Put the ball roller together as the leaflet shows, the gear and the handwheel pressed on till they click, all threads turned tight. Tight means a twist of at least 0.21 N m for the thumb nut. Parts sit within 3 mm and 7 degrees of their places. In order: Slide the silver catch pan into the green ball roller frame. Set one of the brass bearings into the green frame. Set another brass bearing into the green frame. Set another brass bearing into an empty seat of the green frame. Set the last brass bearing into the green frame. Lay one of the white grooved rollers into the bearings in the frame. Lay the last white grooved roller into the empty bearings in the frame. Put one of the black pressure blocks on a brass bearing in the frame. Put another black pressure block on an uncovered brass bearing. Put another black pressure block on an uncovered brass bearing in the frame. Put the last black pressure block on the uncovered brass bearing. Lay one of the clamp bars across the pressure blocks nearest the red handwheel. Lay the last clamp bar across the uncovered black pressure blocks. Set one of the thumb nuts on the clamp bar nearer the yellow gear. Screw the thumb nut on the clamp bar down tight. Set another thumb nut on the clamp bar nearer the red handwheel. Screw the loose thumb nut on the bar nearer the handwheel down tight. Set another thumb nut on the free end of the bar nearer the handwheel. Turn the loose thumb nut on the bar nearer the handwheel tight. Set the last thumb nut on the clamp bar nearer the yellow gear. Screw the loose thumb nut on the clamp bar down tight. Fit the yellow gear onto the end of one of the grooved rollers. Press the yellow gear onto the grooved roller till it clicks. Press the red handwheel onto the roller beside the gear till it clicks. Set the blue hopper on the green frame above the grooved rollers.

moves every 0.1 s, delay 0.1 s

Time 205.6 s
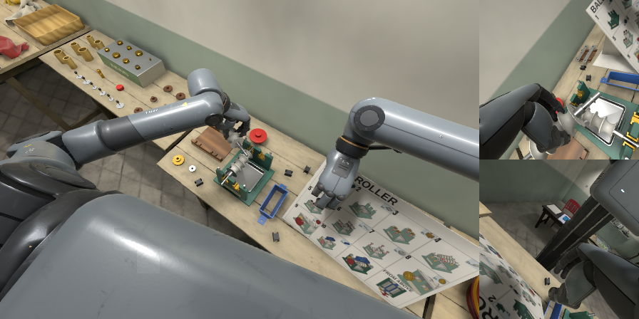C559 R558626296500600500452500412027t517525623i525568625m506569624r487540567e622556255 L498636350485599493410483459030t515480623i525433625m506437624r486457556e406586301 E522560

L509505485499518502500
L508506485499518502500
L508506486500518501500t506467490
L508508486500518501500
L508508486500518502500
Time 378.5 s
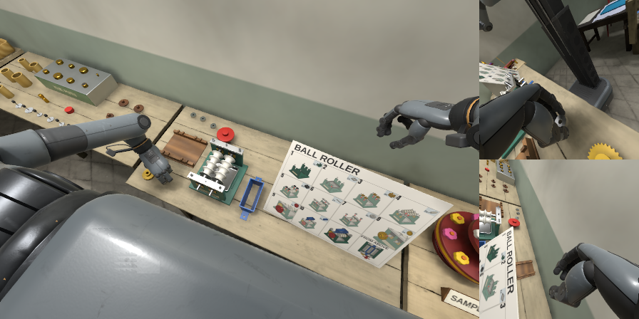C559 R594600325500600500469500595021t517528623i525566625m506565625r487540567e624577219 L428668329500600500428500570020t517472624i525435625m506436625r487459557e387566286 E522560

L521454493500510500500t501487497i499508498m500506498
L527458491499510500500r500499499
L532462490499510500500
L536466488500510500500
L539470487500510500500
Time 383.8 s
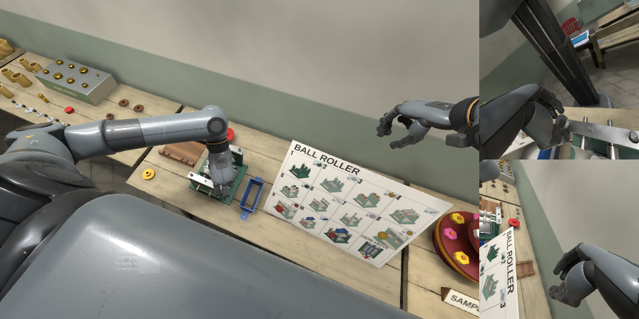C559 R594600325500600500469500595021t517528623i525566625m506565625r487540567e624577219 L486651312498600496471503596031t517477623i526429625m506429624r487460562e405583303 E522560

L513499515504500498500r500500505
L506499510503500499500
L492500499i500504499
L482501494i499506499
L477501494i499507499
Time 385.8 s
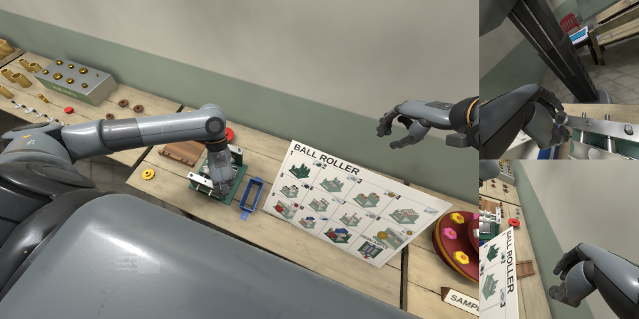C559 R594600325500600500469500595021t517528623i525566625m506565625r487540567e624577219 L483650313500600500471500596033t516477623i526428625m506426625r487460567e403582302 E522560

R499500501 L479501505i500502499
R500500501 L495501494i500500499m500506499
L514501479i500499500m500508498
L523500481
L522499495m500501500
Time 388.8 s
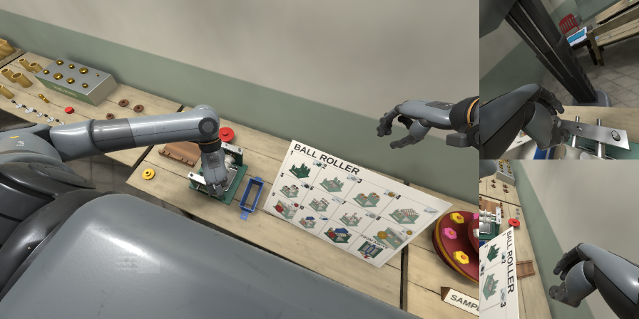C559 R594600325500600500469500595021t517528623i525566625m506565625r487540567e624577219 L478651314500600500471500596033t516476623i526430625m506424625r487460567e400579300 E522560

L515501478i500499500m500508499
L523500481
L522499496m500501499
L522500500t498498500m500499500
L522500497t496494500
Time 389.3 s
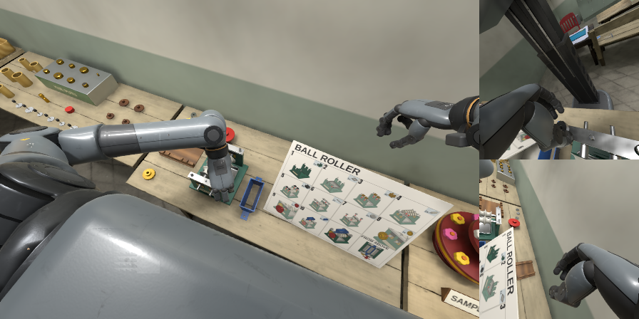C560 R594600325500600500469500595021t517528623i525566625m506565625r487540567e624577219 L490651308500600500471500596039t518486624i526429625m506430624r487460567e406585301 E522560

R502501498 L513500508t497490499
R502500497 L500499526t499489499m500499500
R500499499 L489499522t500496499
L483500504t501500500
L479501494t501502500
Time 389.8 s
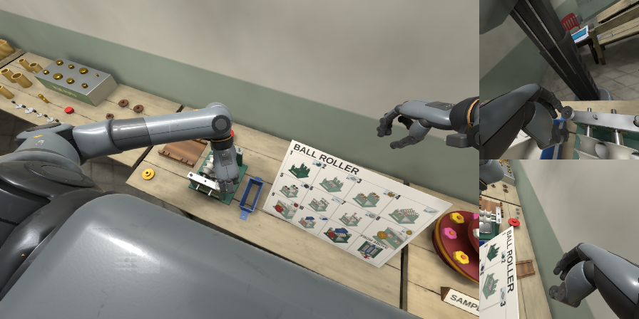C559 R594600325500600500469500595021t517528623i525566625m506565625r487540567e624577219 L486651314500600499471501596032t516475623i526425625m506429624r487460567e406584303 E522560

L477501494i499506499
R498499500 L478500499
L479500504
L495501495i500499500m500506499
R500501501 L514501479i500499500m500508498
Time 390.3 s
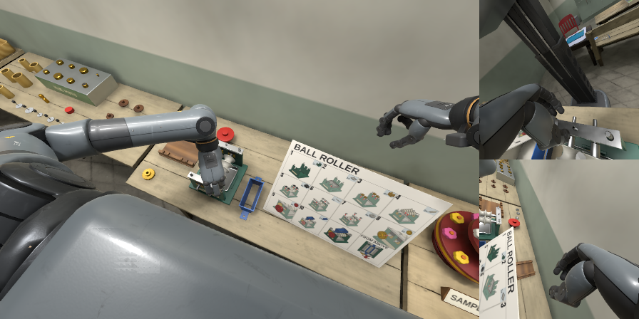C559 R594600325500600500469500595021t517528623i525566625m506565625r487540567e624577219 L479651312500600500471500596032t517477623i526430624m506427625r487460567e400580300 E522560

L523500481
L522500495m500501500
L521500500m500498501
L522500497t496493499
L516500504t496489499
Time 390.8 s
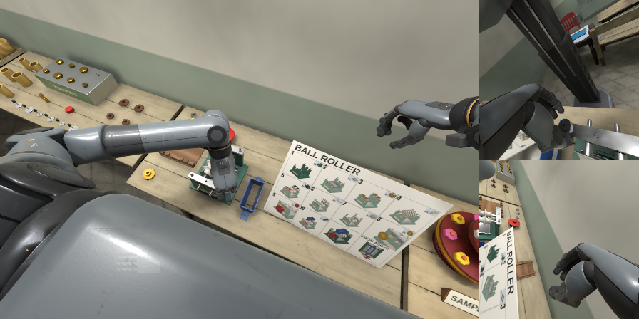C560 R594600325500600500469500595021t517528623i525566625m506565625r487540567e624577218 L490651308500600500471500596039t517485624i526429625m506430625r487460567e407586302 E522560

L507499516t498488499
L501499516t500496500
L499500508t501501500
hold
hold
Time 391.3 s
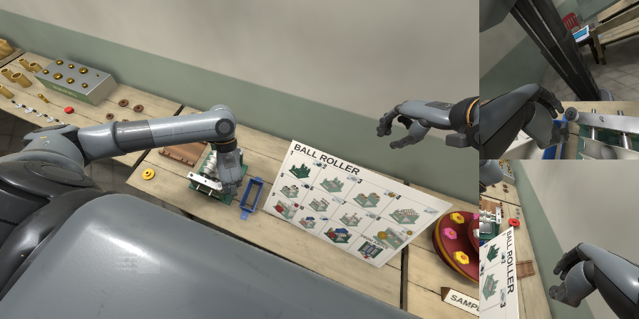C559 R594600325500600500469500595021t517528623i525566625m506565625r487540567e624577219 L492651313500600500471500596031t516476623i526429625m506429625r487460567e410587304 E522560

L495499508
L490500514
L486500507
L481501497
L476501494i499508499
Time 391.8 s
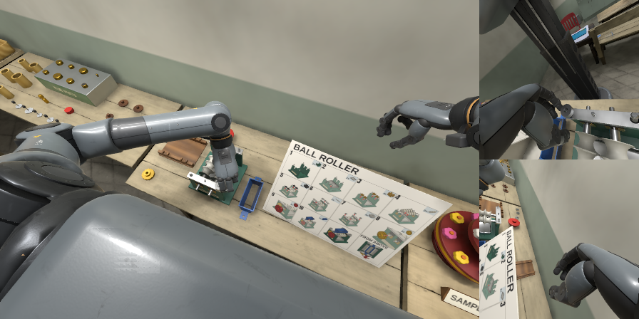C559 R593601325500600500469500595021t517528623i525566625m506565625r487540567e623577219 L485651315500600500471500596035t516477623i526421625m506429625r487460567e405584303 E522560

L474501496i499511499
L474501502i499511498
L480501505i500504499m500509498
L499501493i500499500m500512497
L518501478i500497501m500512497
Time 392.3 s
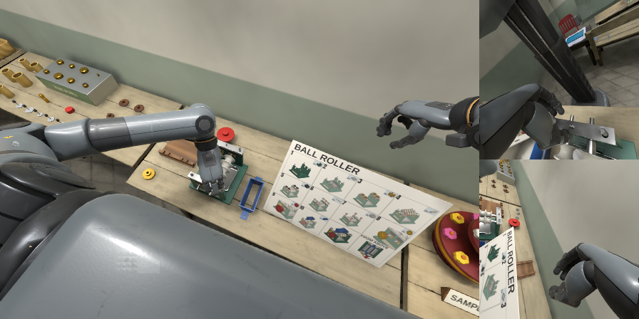C559 R594600325500600500469500595021t517528623i525566625m506565625r487540567e624577219 L480651311500600500471500596030t516477623i525432624m506429624r487460567e401580299 E522560

L525500483
L522499497m500501500
L520500500i500499500m500497501
L519500499m500496501
L509500513t498494500
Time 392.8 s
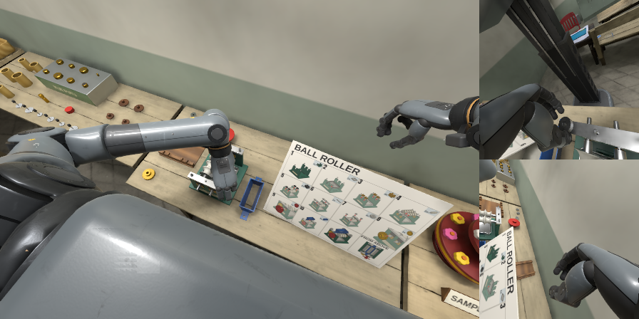C560 R594600325500600500469500595021t517528623i525566625m506565625r487540567e624577218 L490651309500600500471500596034t517481624i526429625m506431624r487460567e407586302 E522560

L497500528t500494499
L488499519t500498500
L483500501t501500500
L477501495i499508499
L475501496t500501500i499511499
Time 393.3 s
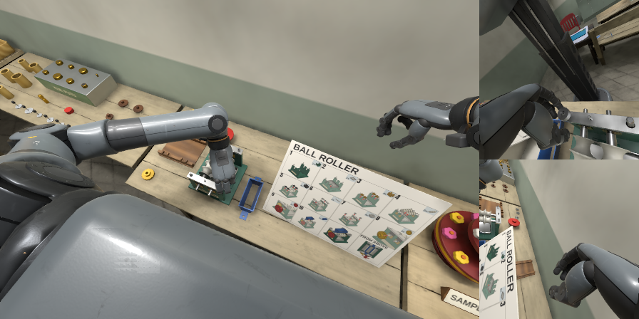C559 R593600325500600500469500595021t517528623i525566625m506565625r487540567e623577219 L484651315500600500471500596035t517476623i526422625m506427625r487460567e404583302 E522560

R498499501 L474501502t500501500i499511499
L479501505i500505499m500508498
L498501492i500499500m500512498
L518501478m500512497
L525500484m500508498
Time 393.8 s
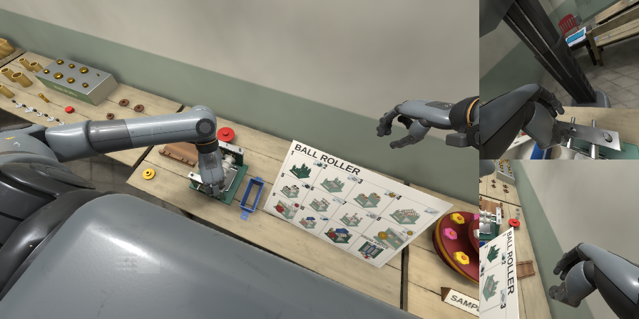C560 R594600325500600500469500595021t517528623i525566625m506565625r487540567e624577219 L482652310500600500471500596030t517477623i526431624m506431624r487460567e402581299 E522560

L522499497i500498500m500501500
L519500499m500497501
L518500499m500496501
L509500513t498494499m500497501
L497499528t499493499
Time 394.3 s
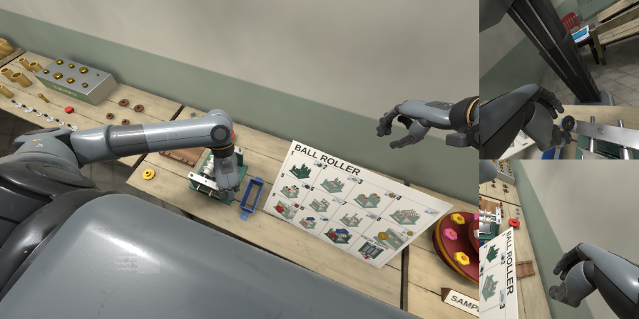C559 R594600325500600500469500595021t517528623i525566625m506565625r487540567e624577219 L490652314500600500471500596032t517478623i526429624m506430624r487460567e408586303 E522560

L488499519t500498500
L483501501
L477501495i499508500
L475501496t500501500i499511499
L474501502i499511499
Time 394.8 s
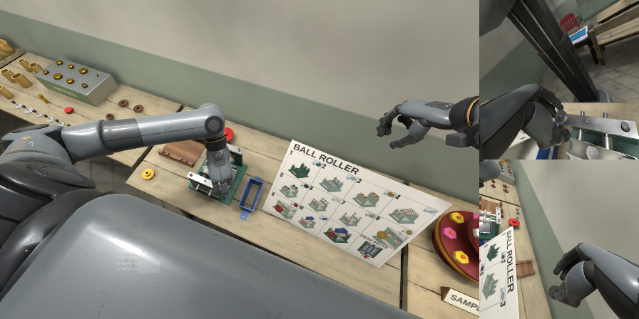C559 R594600325500600500469500595021t517528623i525566625m506565625r487540567e624577219 L482651314500600500471500596035t517477623i526428625m506422626r487460567e402582301 E522560

L479501505i500505499m500508498
L498501492i500499500m500512497
L517501478i500497500m500512497
L524500484m500508497
L522499497m500501500
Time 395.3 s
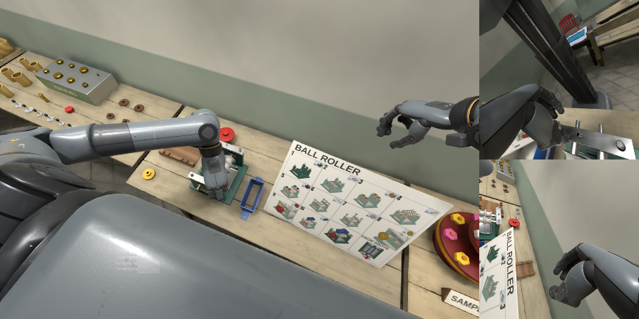C559 R594600325500600500469500595021t517528623i525566625m506565625r487540567e624577219 L484652309500600500471500596030t517478624i526430624m506433623r487460567e403583300 E522560

L520499500m500497501
L518500499
L508500513t499494499
L497500528t500494500
L488499519t500498500
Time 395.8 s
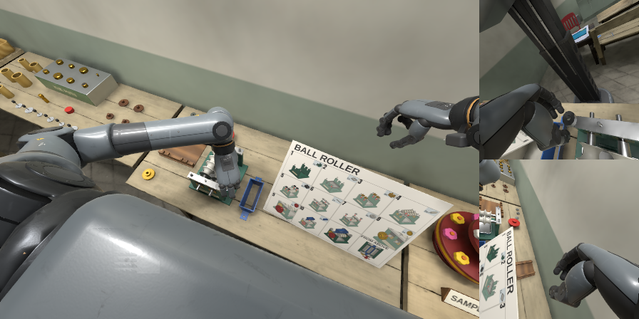C559 R594600325500600500469500595021t517528623i525566625m506565625r487540567e624577219 L489651316500600499471501596033t516476623i526424625m506430624r487460567e408586304 E522560

L482500501t500501500i500502500
L477501495i499508499
L475501496i499511499
L473501501i499511499
L477501505i499508499m500507499
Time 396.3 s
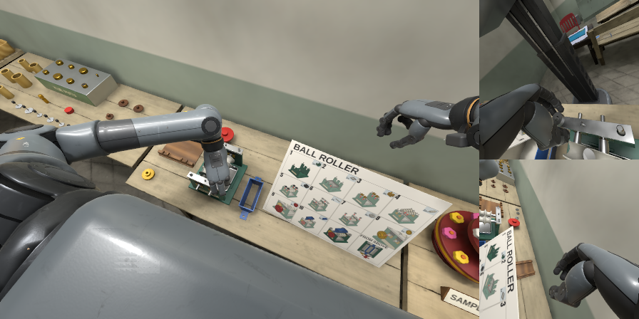C559 R594600325500600500469500595021t517528623i525566625m506565625r487540567e624577219 L479651315500600500471500596035t516477623i525432624m506420626r487460567e401581300 E522560

L497501493i500500501m500512498
L517501478i500497500m500512497
L525500484m500507498
L523499497i500498500m500501500
L520500499m500497501
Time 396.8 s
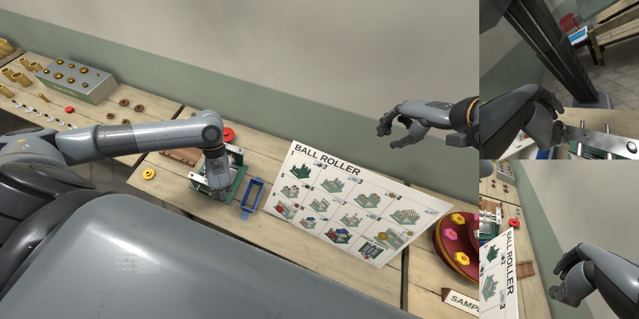C559 R594600325500600500469500595021t517528623i525566625m506565625r487540567e624577219 L487652310499600500471500596034t518481624i526430625m506433624r487460567e404584301 E522560

R500500499 L518500499t499496500
R500500499 L508500513t499494500
L496499528t500494500
L488499519t500498500
R499500501 L483501501t500501500
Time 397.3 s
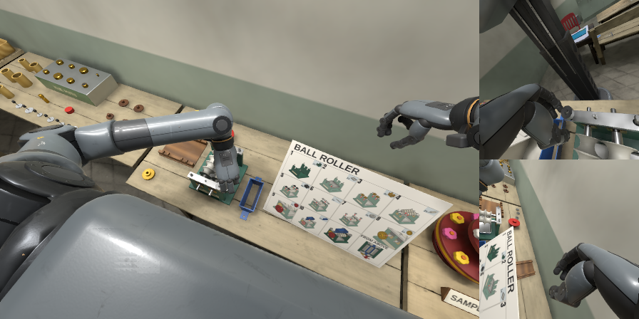C559 R594600325500600500469500595021t517528623i525566625m506565625r487540567e623577219 L488651316500600499471501596033t517476624i526422626m506430624r487460567e407585304 E522560

L477501495i499508499
L474501496t500501500i499511498
R497499501 L474501502i499512498
L477501505i499507499
L497501492i500499501m500512498
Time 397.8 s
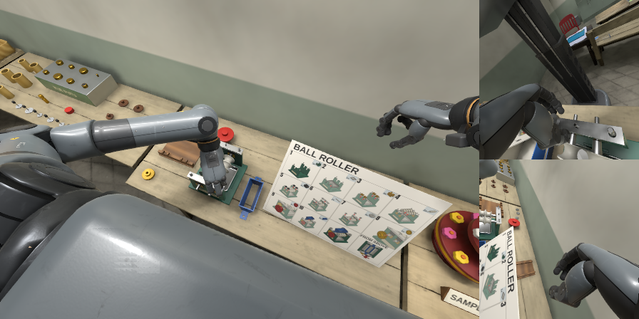C559 R593600325500600500469500595021t517528623i525566625m506565625r487540567e624577219 L478652315500600500471500596034t516477624i525433624m506421626r487460567e400580300 E522560

R500501502 L517501478i500497501m500512497
R502501500 L524500484m500508498
L523499497i500498500m500501500
R501500499 L520500499m500497501
R500500500 L519500498
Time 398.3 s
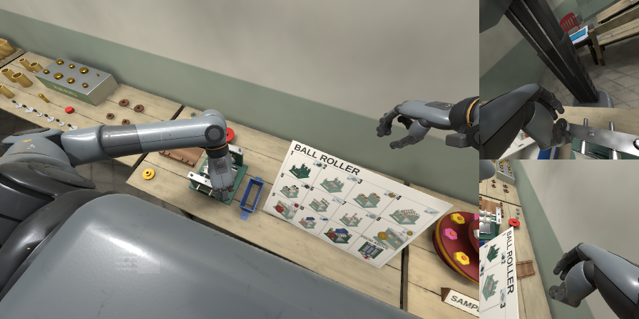C559 R594600325500600500469500595021t517528623i525566625m506565625r487540567e624577219 L489652309500600500471500596035t517482624i526429625m506431624r487460567e406585301 E522560

L512500507t499494499
L504499519t500494499
L500499516t500498500
Lt501500500
Lt500501500
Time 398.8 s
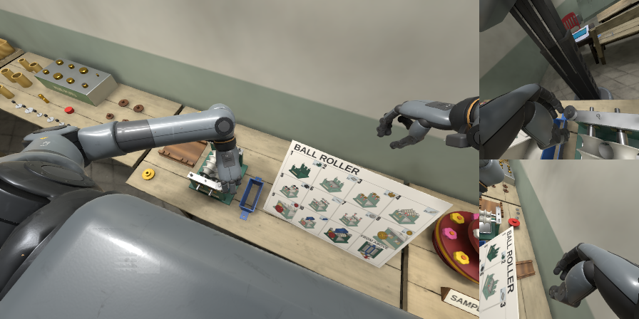C559 R594600325500600500469500595021t517528623i525566625m506565625r487540567e624577218 L491652315500600500471500596030t517476624i526429625m506430624r487460567e409587304 E522560

hold
Lt500501500
L500500500
L493500496500504500500
L481500489500511500500
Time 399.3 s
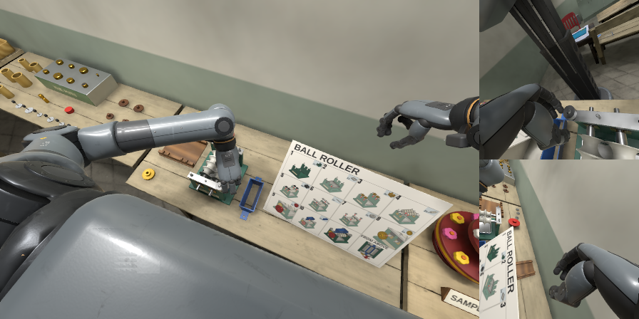C559 R594600325500600500469500595021t517528623i525566625m506565625r487540567e624577219 L489652313500600500476500597031t517477624i526429625m506430624r487460567e408586304 E522560

L479500488500512500500
L489500494i500501500
hold
hold
Lt500498500i500501500m500501500
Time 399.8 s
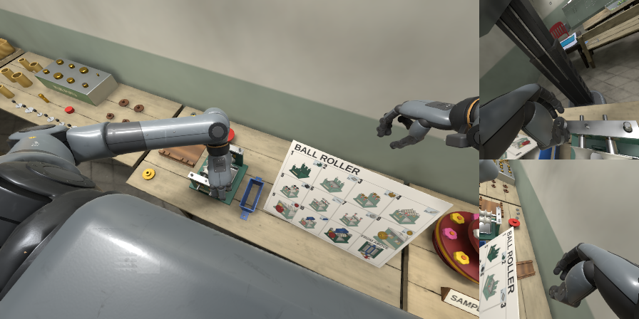C559 R594600325500600500469500595021t517528623i525566625m506565625r487540567e624577219 L485652311500600500484500599031t517477624i526429625m506430624r487460567e406584302 E522560

L500500500t501492499i500504499m500504499r500500499
Lt500495500i499505500m500505500r500499500
Lt500501500i500505500
L500500499i500504500m500504500r500500501
Li500505500m500499500
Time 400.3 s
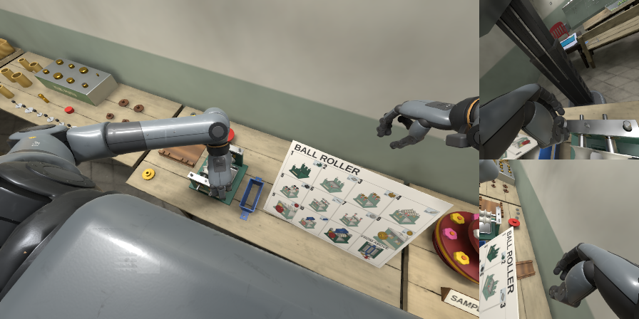C559 R594600325500600500469500595021t517528623i525566625m506565625r487540567e624577219 L485652311500600500484500599024t517476624i525435625m506434624r487459567e406584303 E522560

Li500505500m500499500
Li500505500
Lt500498500i500501500m500501500
Lt501484496i499507497m500507497r500500498
Lt502477494i499510496m500510496r500500497
Lt502479494
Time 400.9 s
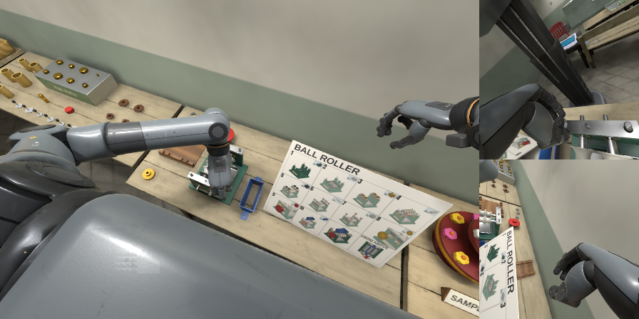C559 R594600325500600500469500595021t517528623i525566625m506565625r487540567e624577219 L485652311500600500484500599019t517473623i525440624m506436624r487460565e406584303 E522560

Lt502477492i499512495m500510496r500500497
Lt502473490i499514494m500513495r500500497
Lt503471489i499515494r500500497
Lt503468486i499517493m500516493r500500497
Lt504464483i498519492m500517492r500500497
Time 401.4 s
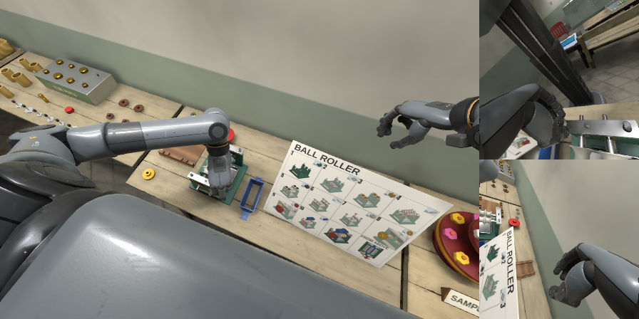C559 R594600325500600500469500595021t517528623i525566625m506565625r487540567e624577219 L485652311500600500484500599017t517472623i525440624m506436624r487460561e406584302 E522560

L501499500500504500500t505460481i498521491m500519491
L501499500500509500500r500499497
L501499500500513500500t504461481
L501500500500514500500
L501500500500513500500r500499499
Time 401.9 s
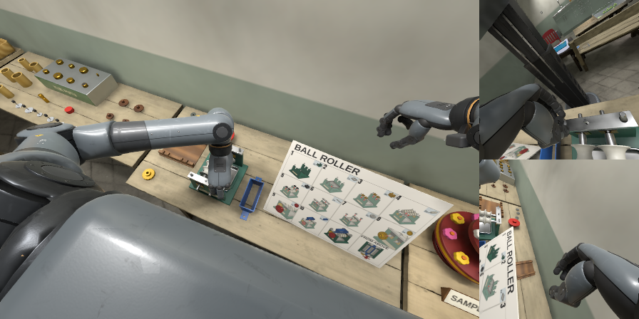C559 R594600325500600500469500595021t517528623i525566625m506565625r487540567e624577219 L484652311500600500500500600016t519471623i525440624m506436624r487459557e409585305 E522560

L501499500500511500500
L501499500500509500500
L501499500500508500500
L501499499500508500500
L501499499500506500500
